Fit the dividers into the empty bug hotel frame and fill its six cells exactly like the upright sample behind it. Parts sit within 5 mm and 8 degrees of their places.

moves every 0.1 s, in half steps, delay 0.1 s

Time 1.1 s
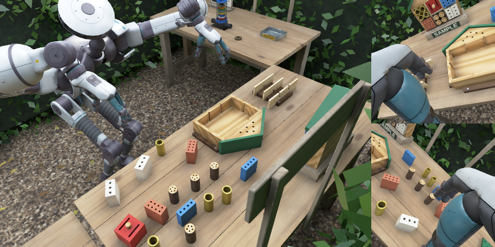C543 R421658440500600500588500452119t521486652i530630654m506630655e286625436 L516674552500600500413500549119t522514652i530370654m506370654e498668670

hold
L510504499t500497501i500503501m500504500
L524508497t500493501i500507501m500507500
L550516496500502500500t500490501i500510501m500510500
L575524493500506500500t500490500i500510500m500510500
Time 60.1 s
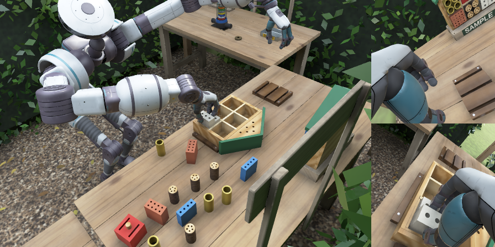C543 R507708486500600500574500568031t522531653i530582655m506583654e384638430 L601674580500600500432500573050t521477653i530406655m506407654e495643666

Rt500499500i500501500m500501500
R500498500
Rt501500500i500501500m500501500
R500496500t500501500i500499500
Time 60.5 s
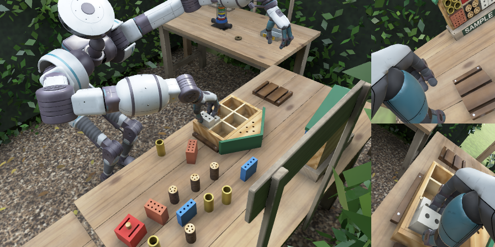C543 R507708486500600500574500568035t521529653i530584655m505584654e384638430 L601674580500600500432500573050t521477653i530406655m506407654e495643666

R499486497i500501500
R499476493i500502500m500501500
R494476474500502500500
R485486448502504501500
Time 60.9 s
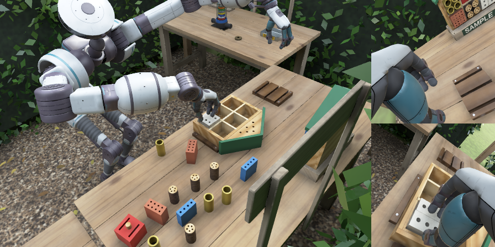C543 R506704484500600499574500567035t522530653i530585655m505585654e383637430 L601674580500600500432500573050t521477653i530406655m506407654e495643666

R477494421502512501500
R474500402500520500500m500501500
R473500394500528500500
R472500393500534500500
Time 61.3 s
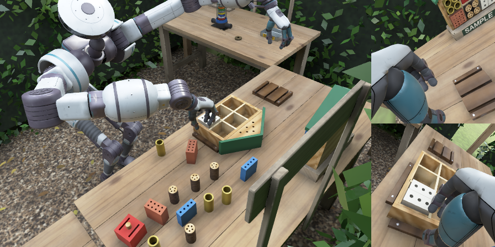C543 R501703465500600501582500557036t522530653i530585655m505586654e371638425 L601674580500600500432500573050t521477653i530406655m506407654e495643666

R471500395499536502500
R471500395497534501500
R473500394498534499500
R473500394498536499500
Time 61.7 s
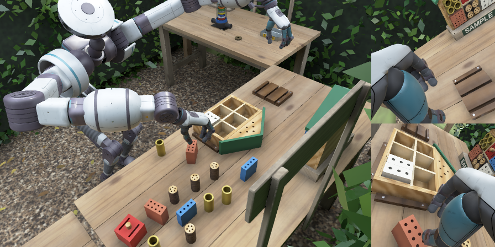C543 R495703445500600500593500537036t522530653i530585655m505586654e362637422 L601674580500600500432500573050t521477653i530406655m506407654e495643666

R472500393499536502500
R471500395499534502500
R471500395498534499500
R472500393498536499500
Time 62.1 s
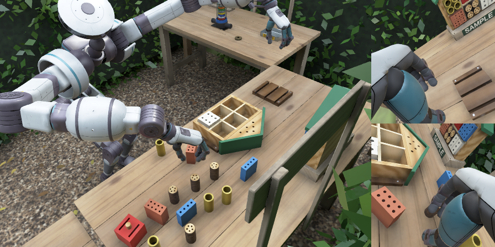C543 R489704423500600501599500511036t522530653i530585655m505586654e352636421 L601674580500600500432500573050t521477653i530406655m506407654e495643666

R473500394497536501500
R473500394497534501500
R472502396497534501500
R472502393500536500500
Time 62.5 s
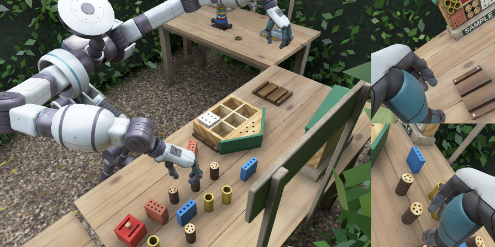C543 R482704400500600501599500485036t522530653i530585655m505586654e346636420 L601674580500600500432500573050t521477653i530406655m506407654e495643666

R473500394500536500500
R472500393497534501500
R472500396497534501500
R472500396497536501500
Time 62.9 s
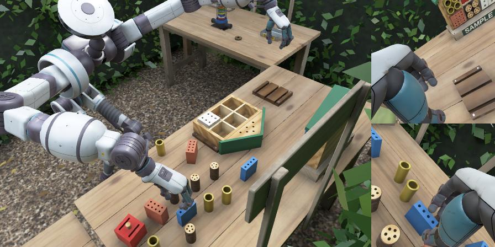C543 R475704374500600501590501457036t522530653i530585655m505586654e344636420 L601674580500600500432500573050t521477653i530406655m506407654e495643666

R473500394497536501500
R475500395497534501500
R473504394497534501500
R473506394497532501500
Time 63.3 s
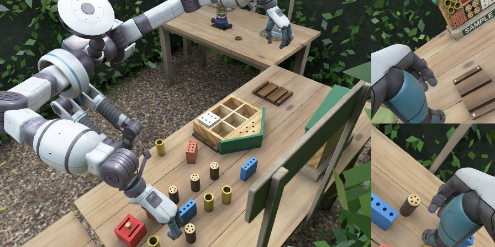C543 R470704355500600501578501438036t522530653i530585655m505586654e347636420 L601674580500600500432500573050t521477653i530406655m506407654e495643666

R475510400497526501500
R478514411497518501500
R483514431
R490510456498504499500
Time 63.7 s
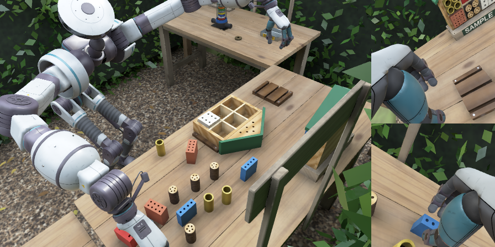C543 R464706334500600501566501425036t522530653i530585655m505586654e354640420 L601674580500600500432500573050t521477653i530406655m506407654e495643666

R495506479
hold
hold
hold
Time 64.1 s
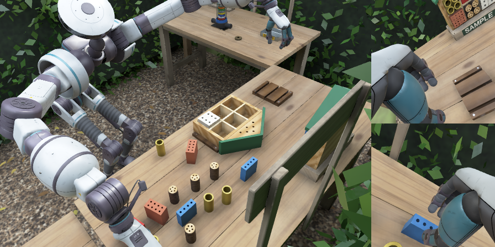C543 R463707330501600501566500425036t522530653i530585655m505586654e356643419 L601674580500600500432500573050t521477653i530406655m506407654e495643666

R502518501
R502536501499502502500
R500546500
R501542498500502500500t500502500i500498500m500499500
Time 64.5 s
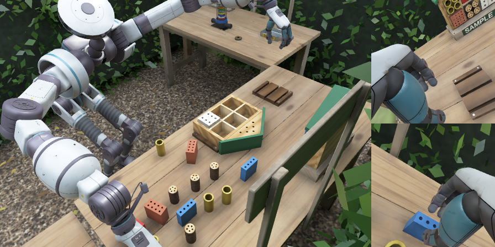C543 R463712330500600500565500424036t522530653i530585655m505586654e356643419 L601674580500600500432500573050t521477653i530406655m506407654e495643666

R500528500t500505500i500494500m500496500
R500512500
Rt500504500i500494500m500496500
R500500500t500504500i500494500m500496500
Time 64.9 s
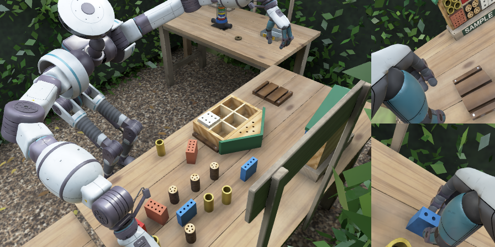C543 R463717330500600500564500424027t522534653i530580655m505582654e356645418 L601674580500600500432500573050t521477653i530406655m506407654e495643666

Ri500494500m500496500
Rt500499500i500499499m500496500
R500502500i500500499m500496500
Rm500495500
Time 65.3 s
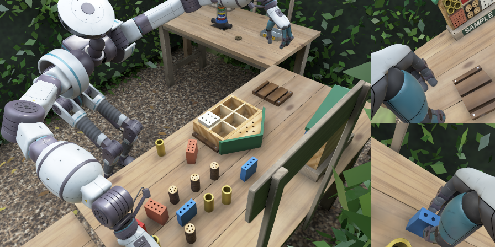C543 R463717330500600500564500424023t521534653i530577655m505578654e356645418 L601674580500600500432500573050t521477653i530406655m506407654e495643666

Rt500506499i500496499m501500500
R500498500t501515497i500491498m501498499
R500482500t502523494i499486496m500496498
R500462500t502524493i499485495m500493497
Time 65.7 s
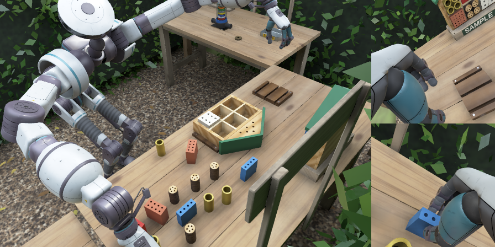C543 R463716330500600500565500424019t521537653i530576655m506577655e356645419 L601674580500600500432500573050t521477653i530406655m506407654e495643666

R500430500i499484494m500491496
R501408503t503523493
R506404515
R512418532500496500500i500484495
